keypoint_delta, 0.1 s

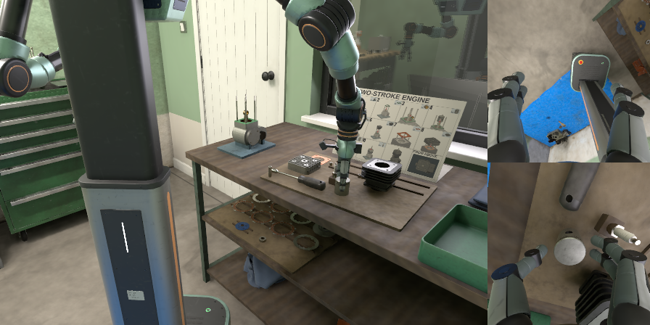R 311 485 957, 0 100 0, 28 0 96, 66, tips 0 -42 145, 12 41 147, -12 40 146. L -533 305 1135, 1 100 0, 100 -1 -8, 126, tips 0 75 145, 12 -74 147, -12 -74 147. Base. Camera 540, -1 40 92, 100 2 0

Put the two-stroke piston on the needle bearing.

R500500500503500507499499492t500505500i500495500m500495500 L500500500500499500500499500 B500500500
